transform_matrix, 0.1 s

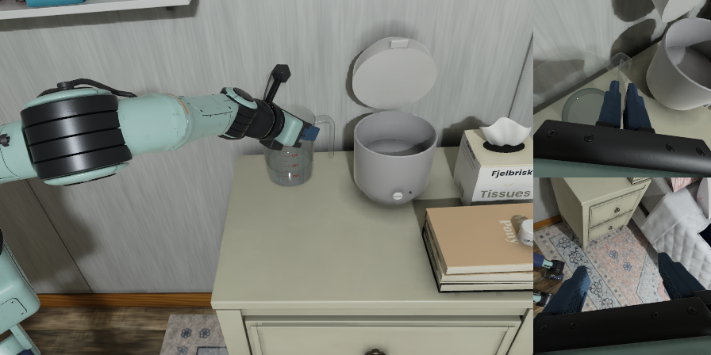R 346 -38 397, 11 74 -67, 87 25 42, 94. L 94 747 137, -5 80 -60, 100 2 -6, 11. Camera 624 232 645, -61 46 -64, 66 75 -10
right matrix: -0.474 0.873 0.113 0.346 0.629 0.246 0.737 -0.038 0.616 0.420 -0.666 0.397; gripper: 0.094
left matrix: 0.033 0.998 -0.048 0.094 0.605 0.018 0.796 0.747 0.795 -0.055 -0.604 0.137; gripper: 0.011

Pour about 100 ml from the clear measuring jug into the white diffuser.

right matrix: -0.474 0.873 0.113 0.346 0.630 0.246 0.737 -0.038 0.616 0.420 -0.666 0.396
left matrix: 0.075 0.997 0.008 0.094 0.601 -0.052 0.797 0.743 0.795 -0.055 -0.604 0.137; gripper: 0.000
